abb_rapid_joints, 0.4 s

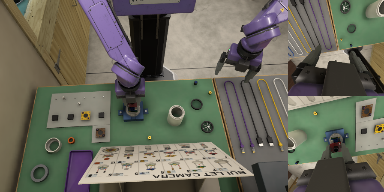R joints 139 2 23 101 -11 -50 48, 492 -110 105, 0 0 -100, 0 -100 0, 35. L joints 145 52 35 119 -42 -84 48, 440 253 174, 0 0 -100, -39 -92 0, 94. Torso joints 765. Base. Camera 833 -86 796, -46 3 -89, 6 100 0
T_ROB_R: MoveAbsJ [138.6,1.9,23.3,101.2,-11.4,-49.9,48.5], vmax, fine, tool0;
T_ROB_R: g_MoveTo 35.3;
T_ROB_L: MoveAbsJ [144.7,52.3,34.8,118.5,-41.8,-83.8,48.1], vmax, fine, tool0;
T_ROB_L: g_MoveTo 94.0;
Set_torso [765.4];
Set_base [0.0,0.0,0.0];

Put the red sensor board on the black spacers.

T_ROB_R: MoveAbsJ [138.3,2.1,23.2,101.2,-11.9,-49.6,48.4], vmax, fine, tool0;
T_ROB_R: g_MoveTo 32.4;
T_ROB_L: MoveAbsJ [144.6,52.3,34.8,118.6,-42.0,-83.6,48.1], vmax, fine, tool0;
Set_torso [766.7];
Set_base [-0.1,0.0,0.0];
